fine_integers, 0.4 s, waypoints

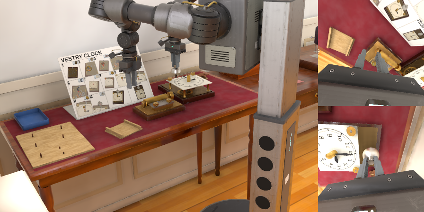R 527 -283 132, 1 -1 -100, 98 -20 1, 18. L 512 109 151, 0 0 -100, 7 -100 0, 29. Base. Camera -534 1372 738, 53 -75 -39, -82 -56 -5
52668,-28302,13166,24282,19748,54,1774,51191,10903,15135,31388,1076,45,2925,0,0,0

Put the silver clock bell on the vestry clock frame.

52681,-28436,12512,24286,19742,54,9,51171,10946,15138,31387,1076,43,2925,2,0,1
